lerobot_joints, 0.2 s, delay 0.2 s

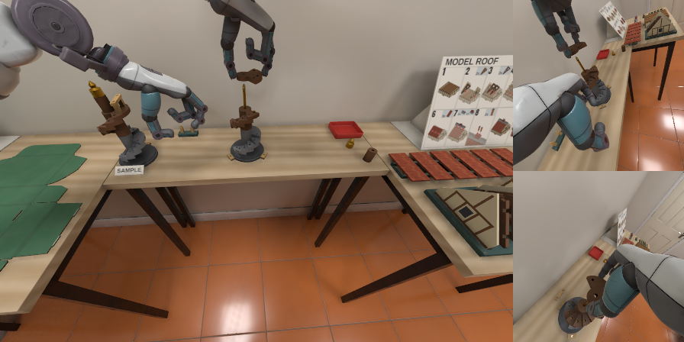R joints 158 16 -108 91 -84 111 -32, 762 -21 273, 12 3 -99, 15 -99 -1, 43, tips 21 13 153, 21 98 154, 9 55 81. L joints 140 62 -96 116 109 -57 -1, 652 158 164, -13 -9 -99, -57 82 0, 26, tips 24 -26 133, 25 -91 136, 9 -54 93. Torso joints 284. Base. Camera 256 -5 432, 68 -4 -73, -6 -100 0
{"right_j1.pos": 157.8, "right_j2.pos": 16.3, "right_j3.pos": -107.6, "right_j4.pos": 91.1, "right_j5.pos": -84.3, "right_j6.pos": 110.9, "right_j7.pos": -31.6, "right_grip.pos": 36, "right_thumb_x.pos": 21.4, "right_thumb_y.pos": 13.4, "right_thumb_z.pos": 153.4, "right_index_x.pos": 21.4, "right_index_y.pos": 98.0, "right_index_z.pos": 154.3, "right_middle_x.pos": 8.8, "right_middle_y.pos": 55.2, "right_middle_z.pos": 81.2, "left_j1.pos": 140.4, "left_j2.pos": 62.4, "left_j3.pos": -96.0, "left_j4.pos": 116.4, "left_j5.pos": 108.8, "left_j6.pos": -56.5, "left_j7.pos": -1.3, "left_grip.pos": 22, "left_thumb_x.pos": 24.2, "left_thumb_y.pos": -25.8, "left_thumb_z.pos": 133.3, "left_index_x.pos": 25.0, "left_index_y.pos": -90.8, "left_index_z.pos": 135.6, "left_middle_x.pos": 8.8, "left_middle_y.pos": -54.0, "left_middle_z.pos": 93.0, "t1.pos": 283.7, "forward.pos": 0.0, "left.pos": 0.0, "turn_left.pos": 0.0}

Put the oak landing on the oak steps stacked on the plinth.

{"right_j1.pos": 156.2, "right_j2.pos": 16.3, "right_j3.pos": -108.0, "right_j4.pos": 91.9, "right_j5.pos": -85.2, "right_j6.pos": 109.9, "right_j7.pos": -31.0, "right_grip.pos": 24, "right_thumb_x.pos": 22.0, "right_thumb_y.pos": 19.9, "right_thumb_z.pos": 153.2, "right_index_x.pos": 22.5, "right_index_y.pos": 92.1, "right_index_z.pos": 154.7, "right_middle_x.pos": 8.8, "right_middle_y.pos": 55.3, "right_middle_z.pos": 81.2, "left_j1.pos": 140.4, "left_j2.pos": 62.4, "left_j3.pos": -96.0, "left_j4.pos": 116.4, "left_j5.pos": 108.8, "left_j6.pos": -56.5, "left_j7.pos": -1.3, "left_grip.pos": 22, "left_thumb_x.pos": 24.3, "left_thumb_y.pos": -25.3, "left_thumb_z.pos": 133.3, "left_index_x.pos": 25.1, "left_index_y.pos": -90.7, "left_index_z.pos": 135.5, "left_middle_x.pos": 8.8, "left_middle_y.pos": -54.0, "left_middle_z.pos": 92.3, "t1.pos": 283.7, "forward.pos": 0.0, "left.pos": 0.0, "turn_left.pos": 0.0}
